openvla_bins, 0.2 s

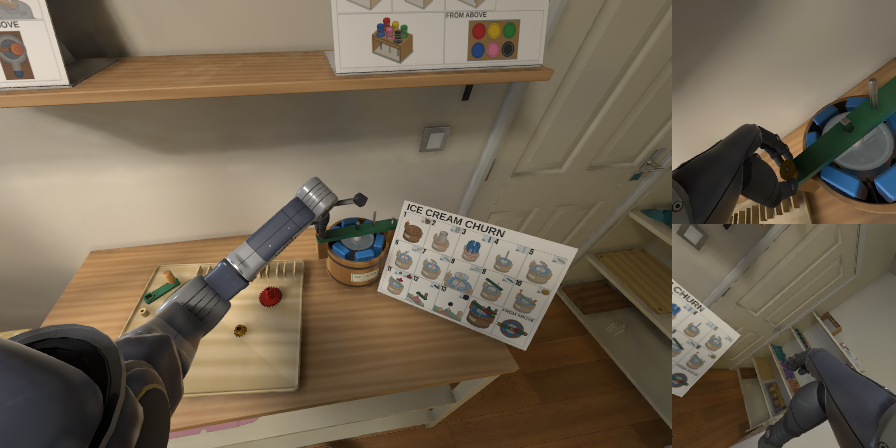R 474 146 305, 39 54 74, 53 -79 31, 96, tips 15 -12 123, 21 106 124, 4 106 125, -13 107 122, -28 104 102. L -44 18 771, 0 72 69, 16 68 -71, 23, tips 15 -27 124, 24 -65 126, 6 -64 125, -10 -41 65, -21 -39 59. Base. Camera 1597, 0 -72 -69

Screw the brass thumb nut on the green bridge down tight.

128 128 128 128 128 128 255 128 128 128 128 128 128 128 128 128 128 128 128 128 128 128 128 129 128 128 188 186 18 128 126 127 128 130 127 128 130 127 128 128 127 128 128 127 128 128 128
